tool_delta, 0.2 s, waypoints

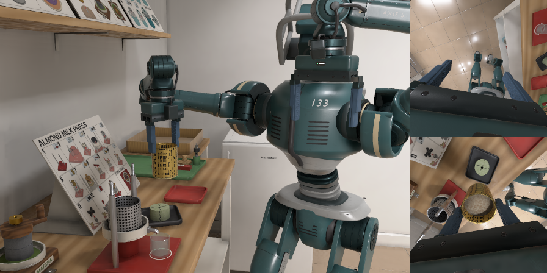R -112 249 1021, 1 100 0, 70 0 71, 70. L 234 130 766, 0 100 0, -76 0 65, 110. Base. Camera 491, 0 21 98, 100 0 0

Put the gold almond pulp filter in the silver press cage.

R423446485500499495495 L499500499500500500500 B500500500
